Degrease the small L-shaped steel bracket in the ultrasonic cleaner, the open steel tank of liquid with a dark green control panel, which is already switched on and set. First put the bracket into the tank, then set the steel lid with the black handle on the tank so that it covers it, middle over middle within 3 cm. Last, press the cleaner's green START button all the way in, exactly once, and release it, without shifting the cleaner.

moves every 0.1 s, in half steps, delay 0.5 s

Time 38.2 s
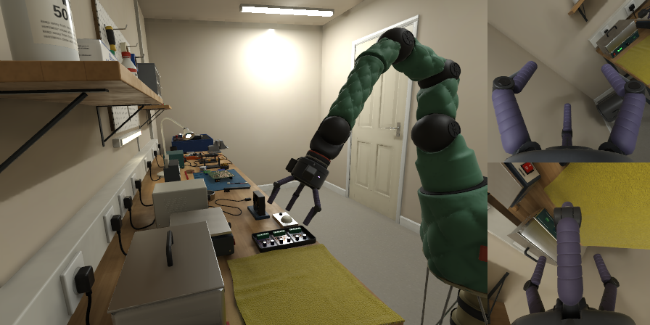C512 R525565401446583483580556520102e613458448 L631490321401507488490529595102e748441378

hold
hold
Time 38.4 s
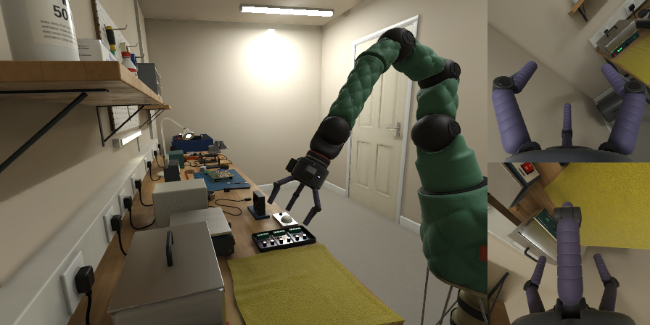C512 R525565401446583483580556520102e613458448 L631490321401507488490529595102e748441378

done
